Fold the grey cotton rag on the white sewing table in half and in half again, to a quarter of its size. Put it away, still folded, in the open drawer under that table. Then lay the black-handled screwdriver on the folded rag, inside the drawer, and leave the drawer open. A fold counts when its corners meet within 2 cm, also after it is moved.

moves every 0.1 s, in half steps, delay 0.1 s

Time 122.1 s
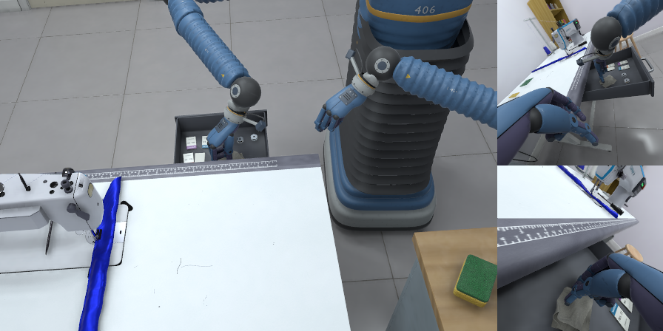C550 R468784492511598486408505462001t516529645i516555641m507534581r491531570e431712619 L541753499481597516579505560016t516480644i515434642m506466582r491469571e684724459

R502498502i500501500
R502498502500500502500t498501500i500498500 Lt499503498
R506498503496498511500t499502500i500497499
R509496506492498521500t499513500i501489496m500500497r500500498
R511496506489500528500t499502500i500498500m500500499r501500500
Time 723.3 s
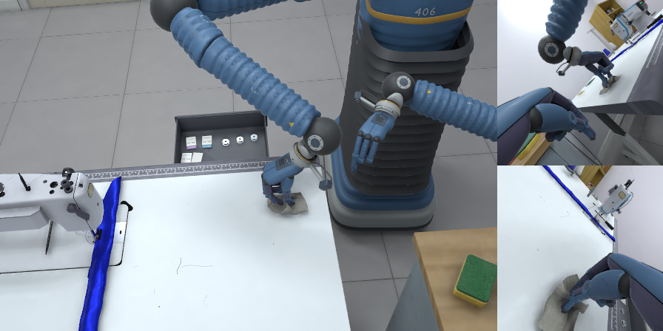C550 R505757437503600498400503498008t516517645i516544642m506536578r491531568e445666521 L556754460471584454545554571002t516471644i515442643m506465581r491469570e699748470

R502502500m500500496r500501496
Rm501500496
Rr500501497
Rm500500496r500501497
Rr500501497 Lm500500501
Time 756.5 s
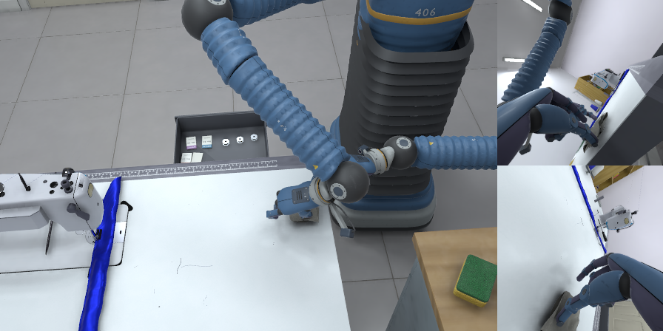C550 R510753424496593536400497495041t515501643i515580642m506535581r491532571e467655497 L528753438431557455562579505015t515482644i515438642m506467581r491469570e702744468

R489484516476500486500t500510501i500490500 L513486494510508490500t500498500
R486492520471500483500t500510500i500490500 L516490491513510486500t500497500
R484492521471500483500t499511500i500494500 L518488489513510482500t499497500
R484494523471502483500t499510500i500494500 L518488489513512482500
R486494522469502480500t499502500i500496499m500498500r500500499 L518488489513512482500
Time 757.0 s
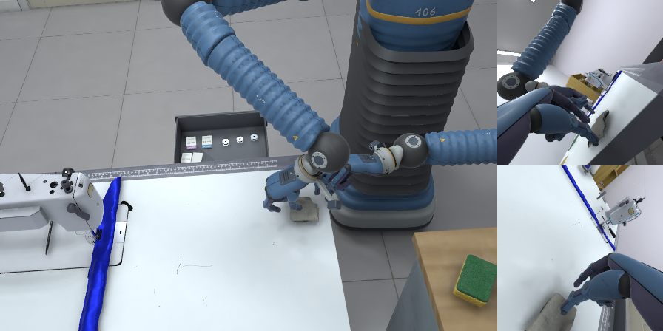C550 R507750427508599515401509494019t516516644i515564642m506536580r491532571e453656512 L532751437435568465570571507014t517480645i515437643m506466581r491469570e706721460

R486496522469500480500t499503500i500493498m501499497r500500497 L519488487515512482500t499501499m500499500
R484496523469498482500i500498500m500498500r500499500 L518486489515510482500
R484496523469500482500t499503500i500499500r500500501e446554584 L518488489514510480500
R484496523471500481500t499504500i500498499m500499498r500501499e453556583 L516488489514512480500
R484498523471500481500t499503500i500501500m500499501r500500501 L517488487513512482500
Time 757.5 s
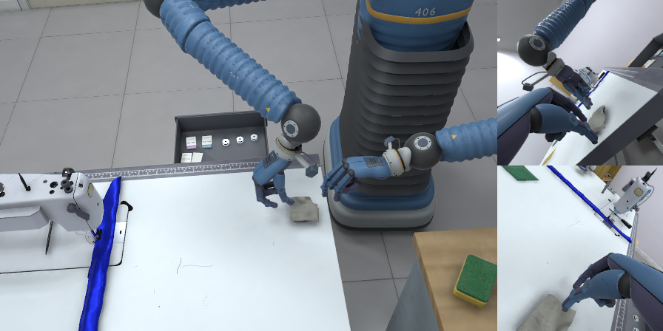C550 R504749431525596487403524490013t516520645i515559642m506535580r491531570e438665534 L537750434444581481581558507011t517478644i515437643m506465581r491469570e703687455

R486498522469500482500t499502500i500499500m500499500r500500501 L516490489513510484500m500500501
R486498522471500483500t499503500i500498500m501499498r500500498 L516490491511510486500
R486498520474500485500m501499496r500500496 L514492492508508487500
R489498514480500488500t499501500i500502501m500499501r500500501 L509492494508504489500
R496498509487500492500t499501500 L507494497505502493500
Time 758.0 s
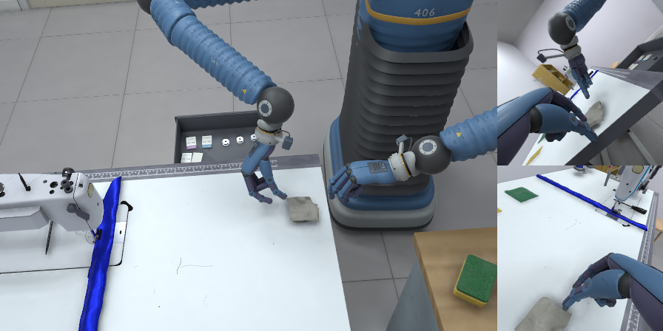C550 R500749435540584463408535482009t516522645i515557641m506536579r491532568e429677556 L541748432455589495589546505011t517477644i515437643m506466582r491469570e695660456

Rt498501500 L504496499503502496500
R502496502
R502496502498500500500
R502496502
R502496502500500500500t499501499m500499501
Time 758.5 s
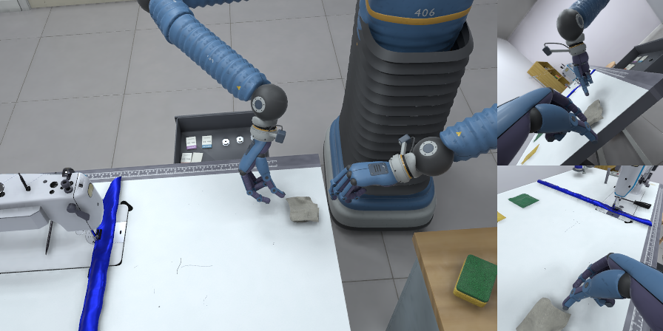C550 R499749436543580458410538480011t516522645i515560642m506536580r491532570e427679562 L542748431458591498590542505011t517477644i515437643m506466582r491469570e692654457

Lt499503498
hold
Rt499502499i499496500m500499501 L498498502502500498500
R504496503500502500500i500498499 L490498498507502495500m499500500
R506498503500504500500t499504499i500495498m500499499r500500498 L479496494512504490500
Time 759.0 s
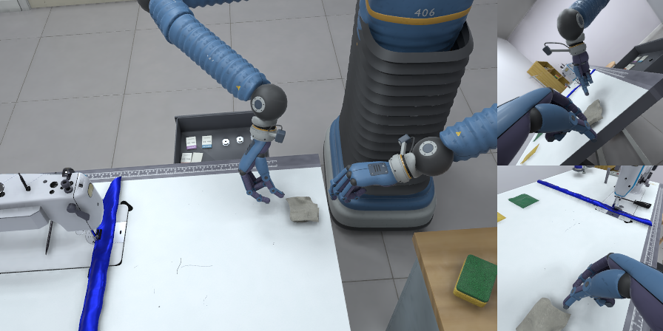C550 R499749436543580458410538480008t516524644i515560643m506535580r491532570e427679562 L542748431458591499591542505009t517475644i515437643m506465582r491469570e691654457

R506500503500504500500t499500499i500499500m500499501r500499500 L470496488519506485500
R508502501502504500500t499503499i500496499m500499500r500500499 L462498483524506480500e372446520
R510502502502506500500t499499499i500501501m500499502r500500501 L459498480526506478500e370464521
R512502502502508500500t499498499i500499500 L459498480526506478500t498506499e375490518
R513504504502510500500 L458500482526506478500e382516513
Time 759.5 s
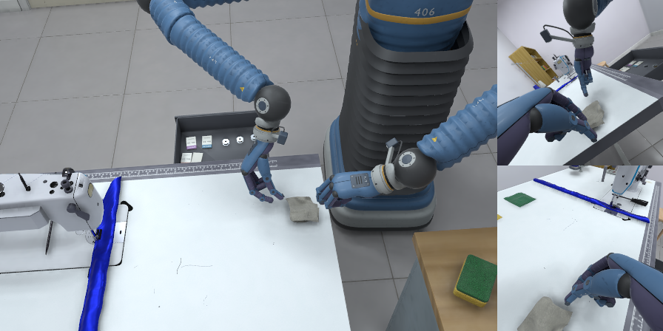C550 R501750436541580457409538484001t517530644i515556642m506535580r491531570e428678559 L534749428472594518596527507008t517475644i515437643m505465582r491469570e666641462

R514502502500510502500 L458500482527506476500e390536511
R514502502500510502500 L456500482527506476500e395554510
R514504502502510500500 L460502485524506478500e404574503
R514504502502510500500 L466504488522506482500e423584500
R514502502502508500500 L475506491517504487500e441578500
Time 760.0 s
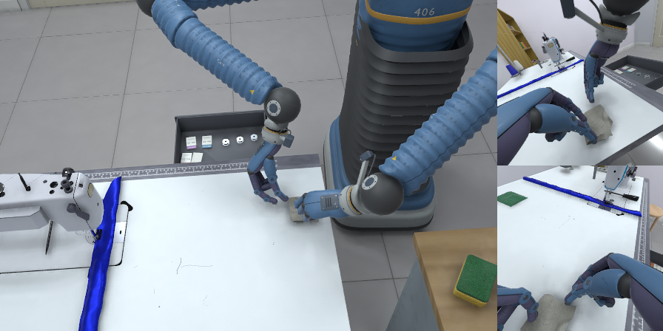C550 R503752436537581454408538493001t517530644i515556642m506535581r491531570e429677554 L523750424494590542600505505011t516477644i515437643m505465582r491469570e639649465

R512500502502506500500 L485506493509502494500
R509502504502506500500 L492514499503500496500e474552497
R508498503500506500500 L496518501e485548493
R508498501500504500500 L497520504m501500499e489544494
L497524504e489548494
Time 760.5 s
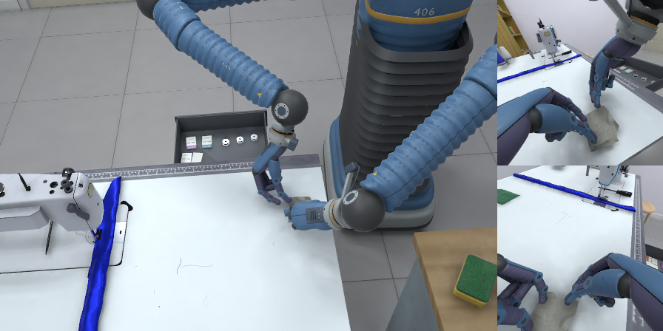C550 R505753436533582453407538499001t517530644i515556642m506535581r491531570e431676550 L519753423501587550600497503011t516477644i515437643m505465582r491469570e632661464

R504498501500502500500 L498516500t499503500
hold
Lt498503500
Lt498503500
Li499498500
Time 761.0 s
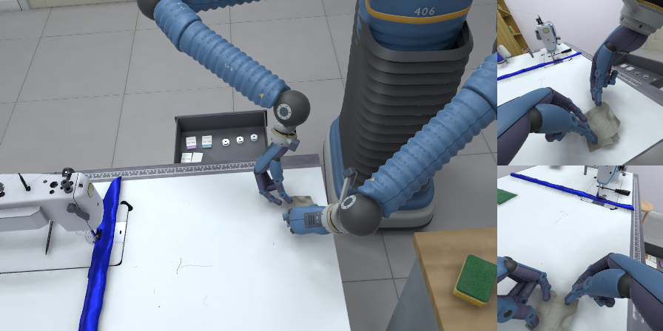C550 R506754436533582453407538501001t517530644i515556642m506535581r491531570e431675549 L518757423501587550600497503012t516479645i515438642m506466581r491469570e633665463

L503500505t497503500
hold
L503502505i499497501
hold
L503502505t497503499
L503504505
Lt496503499i499496501
hold
Li499496502
R504500503
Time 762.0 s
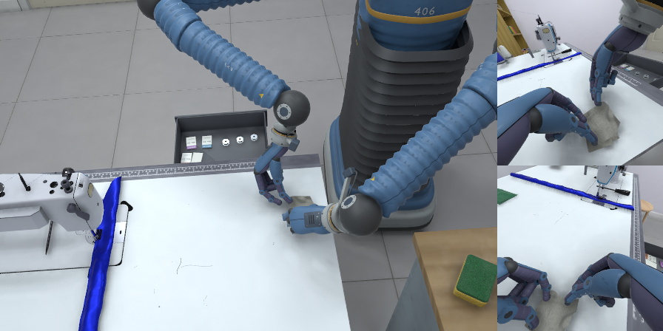C550 R506754436533582453407538501001t517530644i515556642m506535581r491531570e431675549 L518757423500587550600498503012t516479644i515438641m506466581r491469570e633665463

R507506505500498502500 L503504505i500495502
R509508506
R513504504 Lt496504500
R516498501m500499500 Li499495502
R516496501t498497500m501499499 Li499494502
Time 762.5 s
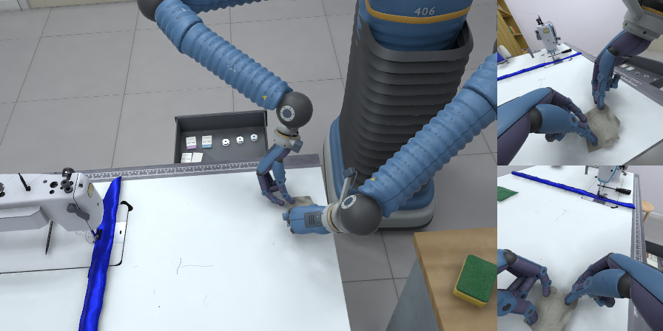C550 R508756437533582453407537500001t517530644i515556642m506535581r491531570e431676548 L518757423500587550600498503013t515480645i516438642m506466581r491469570e633665463

R514496501 Lt495504499
R516496501t498498500 Li498494502
R516496501
R516496501
R512496502 Li499493502
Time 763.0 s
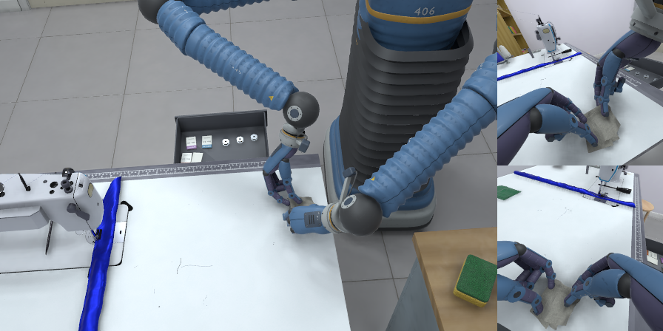C550 R512756437533582453407537500003t516527644i515556642m507534580r491531570e432675545 L518757423500587550600498503014t515481644i515438642m506466581r491469570e633665463

R506496501
hold
Lt496502499
hold
R494496501t499496500i500504500
R481494503 Li498492501
R473492503
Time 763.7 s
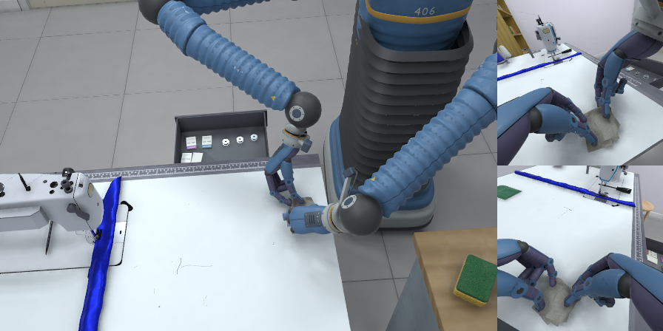C550 R512756437533582453407537500004t516526644i515557642m507534580r491531570e433675544 L518757423500587550600498503013t515480644i515438642m506466581r491469570e633665463

R473490505502498502500 Li498493502
R479486504501488506500
R487482506501476514500e495496517 Lt496504499e486518501
R493478507500468520500e498494514 Li499493502
R497474508502462525500e495496515
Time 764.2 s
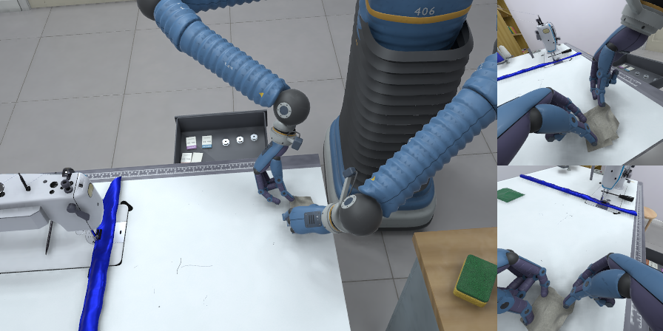C550 R506754438532584457406532492007t517524644i515560642m507534581r491531570e430676550 L518757423500587550600498503013t515480644i515437642m506466581r491469570e633665463

R501476508500458524500e494500519
R504480511497458526500e494502519
R508484512491458527500e494508521
R510488512485460526500m500501500e491516529
R512492512479462525500t499498499m499501501e490518535
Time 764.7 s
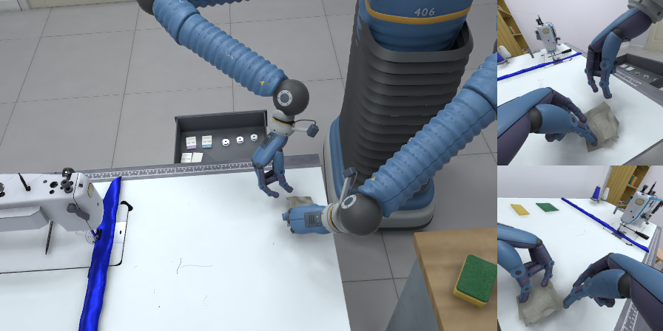C550 R505750440526590466410509456007t517524644i515560642m507534581r491531570e429676556 L518757423500587550600498503013t515480644i515437642m506466581r491469570e633665463

R514496513477462524500e489526539 Lt496505499i499494502
R518496513477462524500e491534541 Le487518502
R518496513477462524500
R516496513477462524500
R516500515478462522500 L503504505
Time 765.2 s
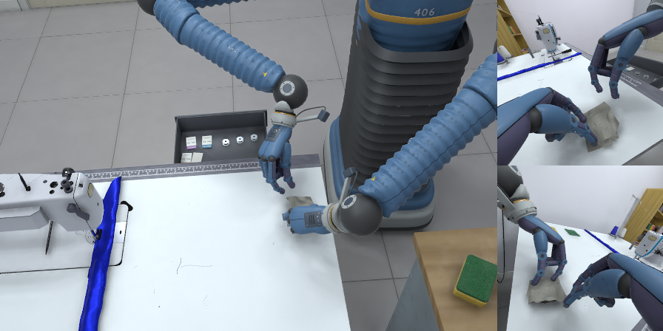C550 R508748443519588457433479429007t517526644i516560642m506534581r491531570e427682565 L518757423500587550600498503014t515480644i515436642m506466581r491469570e633665463

R516498513478462522500 L503504505
R516496513477460524500
R516498513477460524500
R514500511480462523500 Li499495502
R515502507478462522500
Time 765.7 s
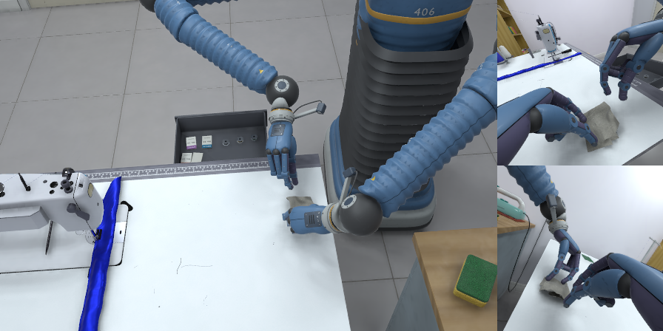C550 R512749445517582446469452418007t517526644i516560642m506534581r491531570e425687577 L518757423500587550600498503014t515480644i515436642m506466581r491469570e633665463

R515504507476462520500
R516508503475462514500
R516512499477464506500
R515514495479468502500 Lt497504499
R513512494484476501500
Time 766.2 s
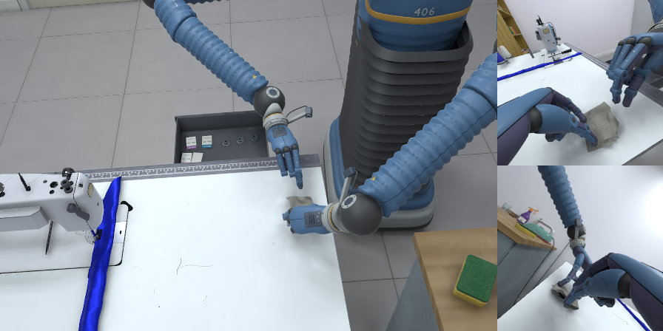C550 R517751446525573436505433426007t517526644i516560642m506534581r491531570e425690584 L518757423500587550600498503014t515480644i515437643m506466581r491469570e633665463

R511508496490484500500
R506500499496492499500 Li499495501
hold
hold
hold
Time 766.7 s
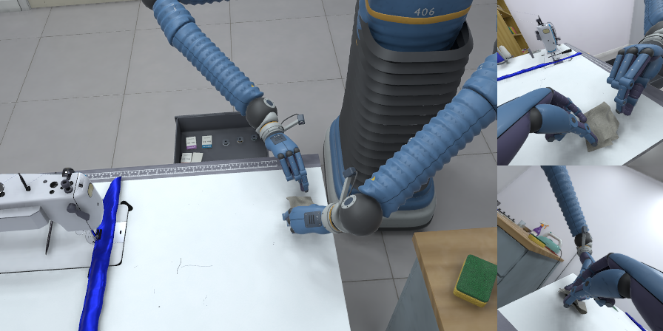C550 R519753445533568434515427433007t517526644i516560642m506534581r491531570e425690582 L518757423500587550600498503014t515480644i515437642m506466581r491469570e633665463

R502496500
Li499496502
R501500492
R501504482498500500500
R502504476 L503506505
R504502478
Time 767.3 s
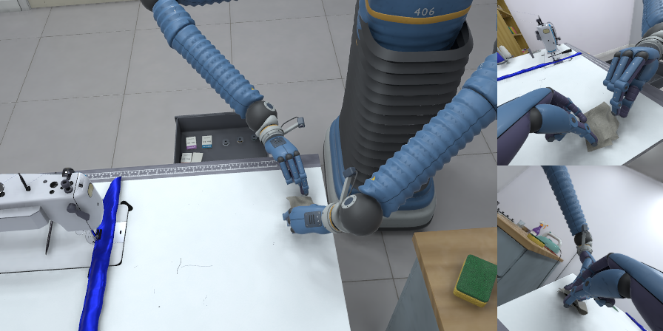C550 R519754442533567433515427434007t517526644i516560642m506534581r491531570e425690580 L518757423500587550600498503014t515480644i515437643m506466581r491469570e633665463

R505498485
R502494486 Li498496501
R502490488
R503488492t498497500m501500499
R503490496 Li499496501
